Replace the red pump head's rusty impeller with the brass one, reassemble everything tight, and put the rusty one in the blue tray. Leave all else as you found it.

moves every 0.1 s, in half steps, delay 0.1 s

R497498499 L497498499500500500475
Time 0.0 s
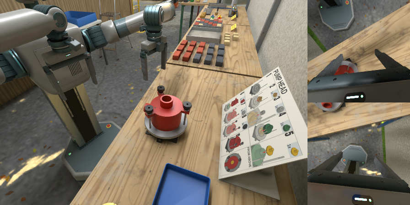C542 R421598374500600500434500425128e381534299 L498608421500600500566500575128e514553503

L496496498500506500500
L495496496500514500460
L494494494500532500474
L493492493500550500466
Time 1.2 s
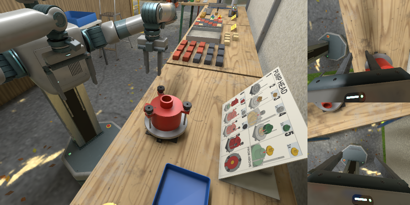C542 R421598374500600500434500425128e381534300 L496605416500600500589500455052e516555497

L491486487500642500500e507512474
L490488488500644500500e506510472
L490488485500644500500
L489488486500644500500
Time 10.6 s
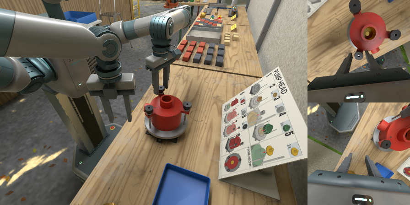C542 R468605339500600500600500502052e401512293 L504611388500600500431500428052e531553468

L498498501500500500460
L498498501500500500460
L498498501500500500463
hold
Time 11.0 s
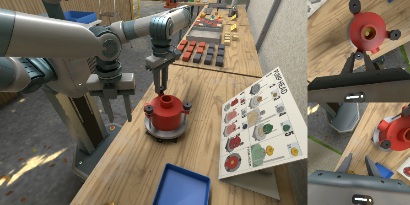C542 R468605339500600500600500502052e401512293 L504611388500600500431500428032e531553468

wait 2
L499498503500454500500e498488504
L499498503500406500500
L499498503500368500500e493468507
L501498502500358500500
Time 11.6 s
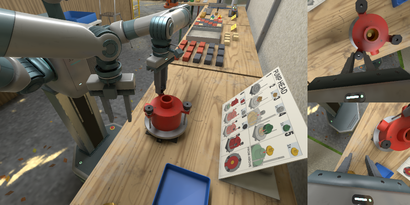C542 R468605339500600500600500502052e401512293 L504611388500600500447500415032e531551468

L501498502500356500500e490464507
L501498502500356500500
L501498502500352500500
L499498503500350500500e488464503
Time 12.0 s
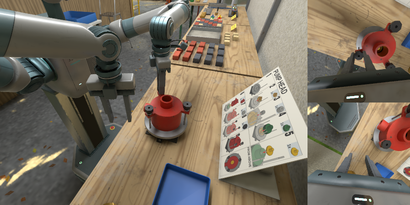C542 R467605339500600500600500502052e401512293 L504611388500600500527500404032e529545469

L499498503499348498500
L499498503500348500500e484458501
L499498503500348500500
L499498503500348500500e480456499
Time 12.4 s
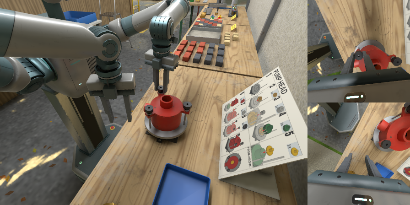C542 R468605339500600500600500502052e401512293 L504611388500600500592500460032e527539470

L499498503500348500500
L499498503502348499500
L499498503502348499500e477454494
L499498503502348499500
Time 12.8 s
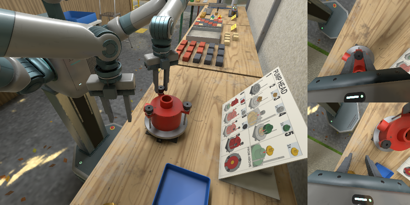C542 R467605339500600500600500502052e401512293 L504611388500600500589500546032e523532470

L499498503502348499500e470448491
L498498501502348499500
L498498501500348500500e465448487
L498498501500348500500
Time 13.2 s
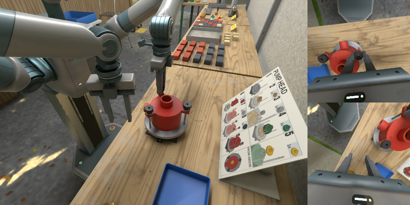C542 R467605339500600500600500502052e401512293 L504611388500600500521500598032e519523470

L498498501500348500500e460446483
L498500501500348500500
L498500501500382500500
L498500501500432500513
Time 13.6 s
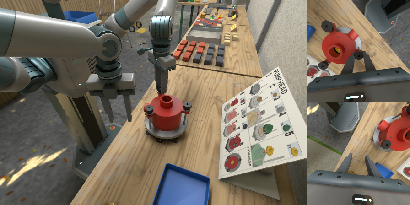C542 R468605339500600500600500502052e401512293 L504611388500600500437500578032e512514468

L498500501500502500500e502502496
L498500501500564500500e520526501
L499498503500612500500
L499496503500636500500e541556512
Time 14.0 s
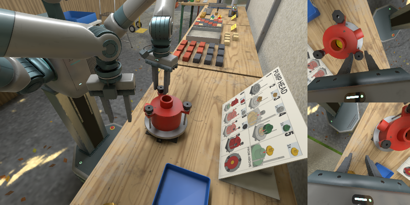C542 R468605339500600500600500502052e401512293 L504611388500600500426500567045e511512467

L499498503500648500500
L499498503500650500500e538556507
L498498501500652500500
L498498501500652500500
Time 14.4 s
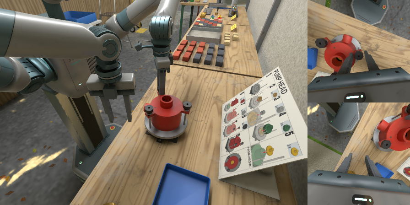C542 R468605339500600500600500502052e401512293 L504611388500600500499500600045e517521469

L498498501500652500500e531554499
L498500501500652500500
L498498501500652500500e522546498
L499500503500652500500
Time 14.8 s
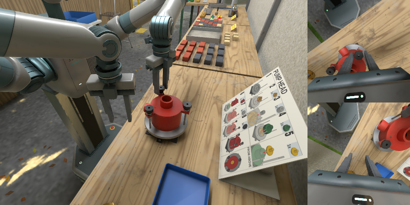C542 R468605339500600500600500502052e401512293 L504610388500600500577500564045e523530470

L499498503500652500500e519544497
L499498503500652500500
L498498501499652498500
L497500502500652500500e516542495
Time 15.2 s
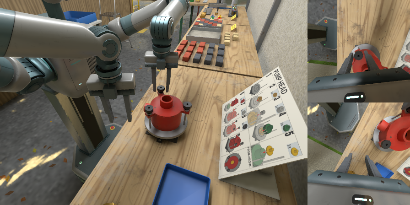C542 R468605339500600500600500502052e401512293 L505610388500600500598500480045e526537470

L498500501500650500500
L498498501500648500500
L498498501500646500500e512538492
L499498503499644498500
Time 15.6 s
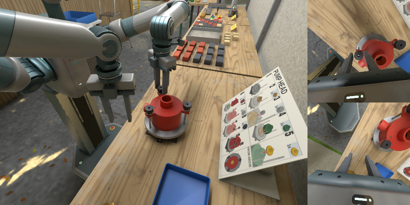C542 R468605339500600500600500502052e401512293 L504610388500600500547500412045e529544469

L498498501499644498500
L497500502500644500500e510536493
L498500501500624500500
L498500501500580500500
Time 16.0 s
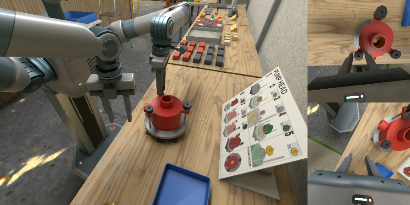C542 R468605339500600500600500502052e401512293 L504610388500600500465500406045e530551468

L499498503500538500460
L498498501500512500460
L498498501500502500460
hold
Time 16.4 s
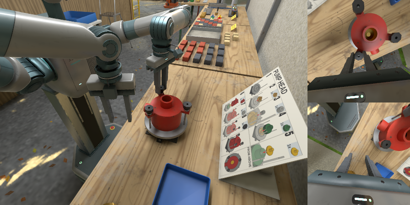C542 R468605339500600500600500502052e401512293 L504611388500600500435500424033e531553468

hold
hold
L498498501500452500500
L498498501500406500500e494478502
L498498501500370500500
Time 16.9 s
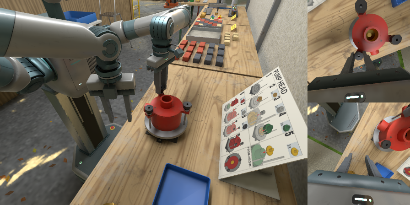C542 R468605339500600500600500502052e401512293 L505611388500600500445500416033e531553468

L498498501500358500500
L498498501500356500500e489466502
L498498501500354500500
L498498501500354500500
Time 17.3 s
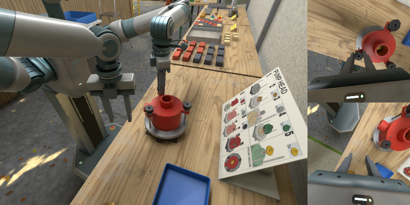C542 R468605339500600500600500502052e401512293 L505611388500600500523500403033e529547469

L498498501500350500500e487462501
L498498501500350500500
L498498501500348500500
L498498501500348500500e483458499
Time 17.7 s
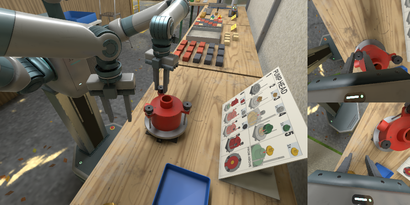C542 R468605339500600500600500502052e401512293 L504611388500600500589500455033e527541470

L498498501500348500500
L500498500502348499500e478452495
L500498500502348499500
L500498500500346500500e475454495
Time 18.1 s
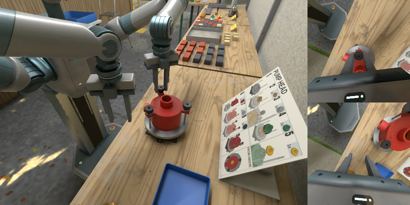C542 R467605339500600500600500502052e401512293 L504610388500600500591500541033e524533470

L500498500500346500500
L500498500499348498500e472450494
L500498500499348498500
L500498500499348498500e465446490
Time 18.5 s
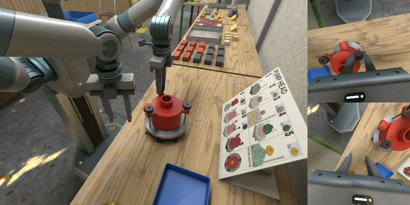C542 R467605339500600500600500502052e401512293 L504610388500600500525500597033e520525470

L501500502500348500500
L501500502500382500500
L499500503500432500512
L498500501500496500500e498498494
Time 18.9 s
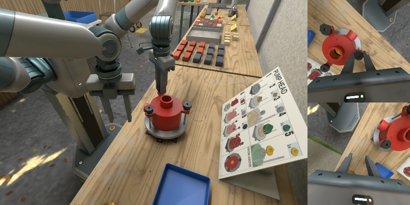C542 R467605339500600500600500502052e401512293 L504610388500600500449500586032e514517469

L498498501500548500500e511516498
L498498501500592500500
L499496503500624500500
L499498503499642498500e535554506
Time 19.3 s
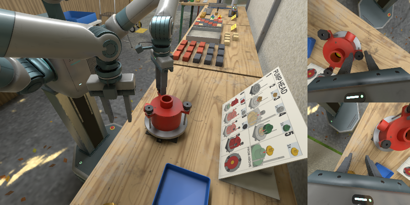C542 R468605339500600500600500502052e401512293 L504610388500600500475500597045e515518469

L499498503499650498500
L499498503500650500500e529550500
L498498501500652500500
L498498501500652500500e525548498
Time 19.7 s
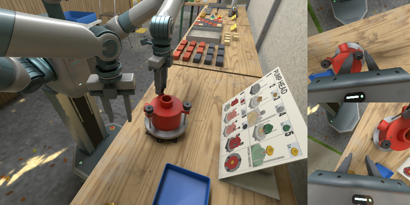C542 R468605339500600500600500502052e401512293 L505610388500600500557500582045e521527470

L498500501500652500500
L499500503500652500500
L499500503500652500500e520546494
L498498501500652500500
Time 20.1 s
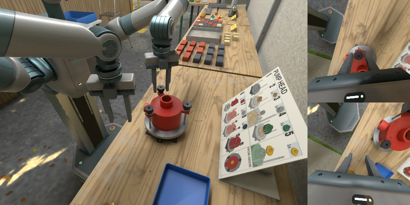C542 R468605339500600500600500502052e401512293 L505610388500600500600500507045e525535470

L497498502499652498500
L497498502499652498500e515542493
L498498501499652498500
L498498501500650500500e512538492
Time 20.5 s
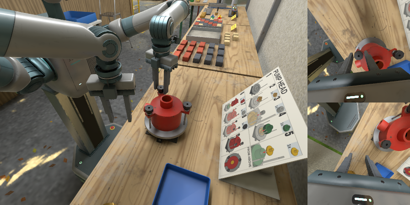C542 R468605339500600500600500502052e401512293 L504610388500600500568500427045e528542470

L498498501500648500500
L499500503500646500500e510536493
L499500503500646500500
L498498501500644500500
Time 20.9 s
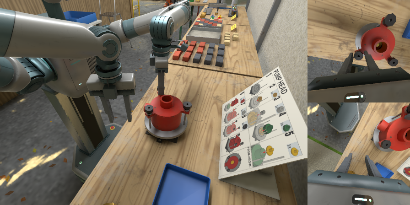C542 R468605339500600500600500502052e401512293 L504610388500600500488500401045e530548469

L498498501500644500500e507534488
L498498501500624500500
L498498501500580500500
L498498504500536500460
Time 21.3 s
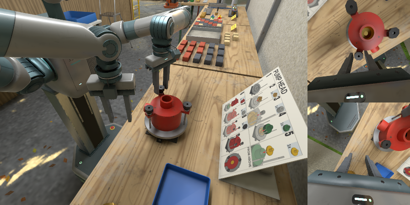C542 R468605339500600500600500502052e401512293 L505610388500600500421500438045e531554468

L498498501500510500460
L499500503500502500467
hold
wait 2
L499500503499452498500
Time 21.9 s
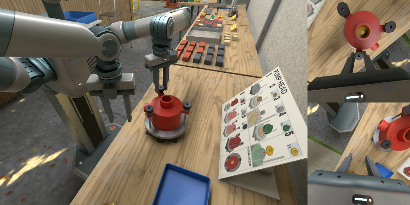C542 R467605339500600500600500502052e401512293 L504610388500600500416500446032e531555467

L499500503499406498500e495478503
L498500501499370498500
L498498501499358498500
L498498501500356500500e491466504
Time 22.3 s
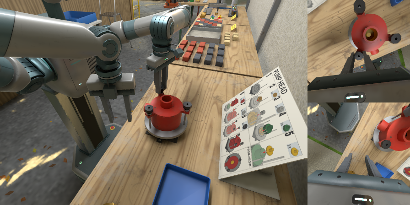C542 R468605339500600500600500502052e401512293 L505610388500600500445500416032e531552468

L498498501500354500500
L498498501500354500500
L498498501502350499500e489466502
L498498501502350499500
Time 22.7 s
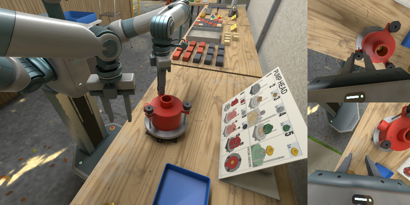C542 R468605339500600500600500502052e401512293 L505610388500600500527500404032e529546469

L498498501502348499500e484458498
L498498501502348499500
L498500501502348499500e483456499
L498500501500348500500
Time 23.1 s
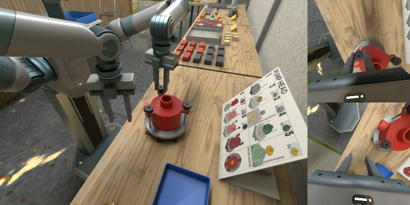C542 R468605339500600500600500502052e401512293 L504610388500600500591500459032e527540470

L500500500500348500500e479454497
L500500500500348500500
L500500500500346500500
L500500500500346500500e475454495
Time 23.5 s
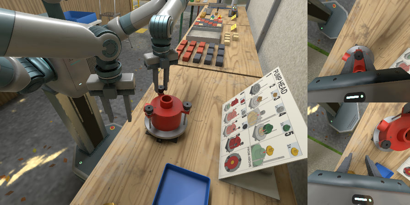C542 R467605339500600500600500502052e401512293 L504610388500600500589500545032e524532470

L500500500500346500500
L500500500500348500500e470448491
L500498500500348500500
L500498500500348500500e465448490
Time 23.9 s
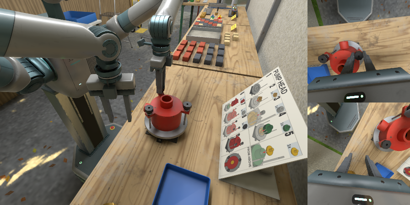C542 R467605339500600500600500502052e401512293 L504610388500600500521500598032e519524470

L501498502500350500500
L501498502500384500500
L501500502500432500513
L501500502500498500500e501500497
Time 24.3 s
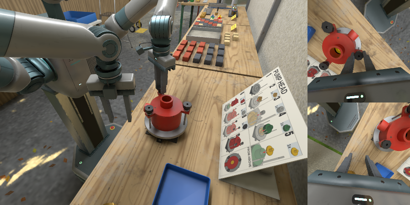C542 R467605339500600500600500502052e401512293 L504610388500600500441500581032e513515468

L499498503500556500500e516520502
L497498502500604500500
L497498502500632500500e536550508
L499498503500646500500
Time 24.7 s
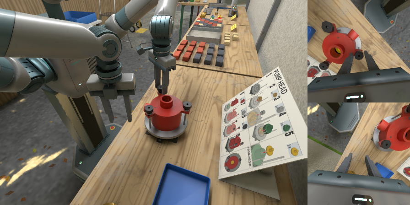C542 R468605339500600500600500502052e401512293 L504610388500600500455500589045e514517468

L499498503500650500500e535554506
L499500503500652500500
L498500501500652500500e530552502
L498500501500652500500
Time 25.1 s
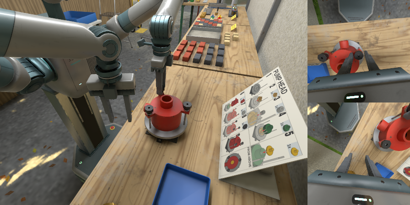C542 R468605339500600500600500502052e401512293 L505610388500600500539500592045e520526470

L498498501500652500500
L498498501500652500500e522548498
L499498503500652500500
L499498503500652500500
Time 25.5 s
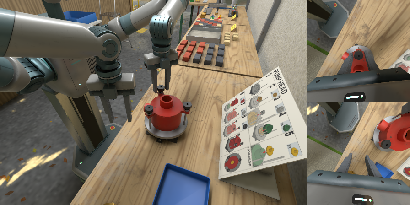C542 R468605339500600500600500502052e401512293 L504610388500600500596500528045e525534470

L498498501500652500500e517546494
L498500501500652500500
L498500501500652500500e512536492
L497500502500650500500
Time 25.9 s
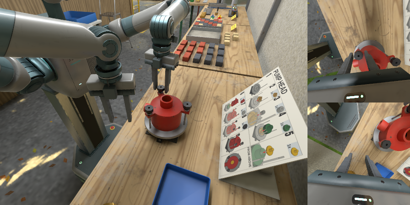C542 R468605339500600500600500502052e401512293 L505610388500600500582500443045e528542470

L497498502500648500500
L498498501500646500500e512540492
L499498503500644500500
L498498501500644500500e508532495
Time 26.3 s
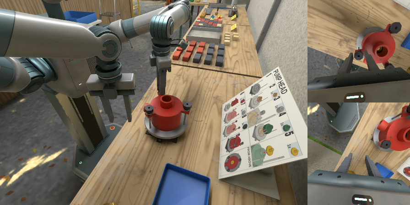C542 R468605339500600500600500502052e401512293 L504610388500600500509500400045e530548469

L498500501500644500500
L498498501499624498500
L498498501500580500500
L499498503500538500460
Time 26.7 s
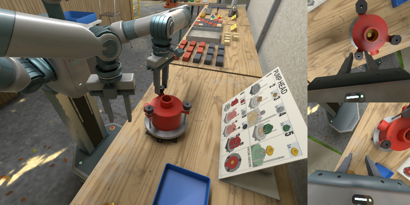C542 R468605339500600500600500502052e401512293 L504610388500600500433500426045e531553468

L498498501500510500460
L498500501500502500460
L498500501500500500490
L498500501498500501490
